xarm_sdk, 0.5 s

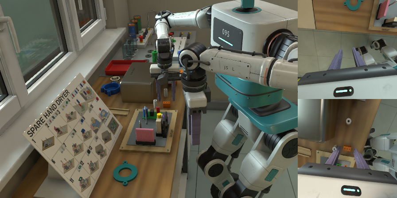R 312 -226 50, 0 0 -100, -92 40 0, 54. L 399 271 198, 0 0 -100, -26 -97 0, 40. Base. Camera 712 955 764, -22 -84 -50, -95 30 -8
right.set_servo_cartesian([312.3, -225.7, 50.5, -180.0, 0.0, -113.7])
right.set_gripper_position(361)
left.set_servo_cartesian([398.7, 270.5, 197.7, -179.8, 0.2, -15.1])
left.set_gripper_position(267)
base.move(0.0, 0.0, 0.0)

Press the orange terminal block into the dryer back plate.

right.set_servo_cartesian([312.6, -225.9, 27.2, -180.0, 0.0, -114.1])
left.set_servo_cartesian([398.7, 270.5, 197.6, -179.8, 0.2, -15.1])
